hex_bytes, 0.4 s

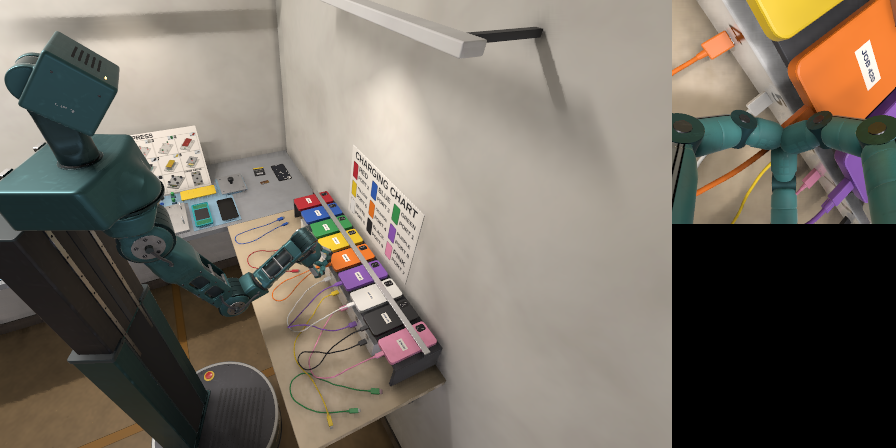R -13 905 782, 49 85 21, 75 -29 -59, 0, tips 0 -9 137, 5 3 135, -9 5 137. Base. Camera 1016, 2 67 75, 100 -3 0

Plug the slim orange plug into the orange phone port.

800800800800800800E488006EB88B9338A68CE6CC8A78CF800800800
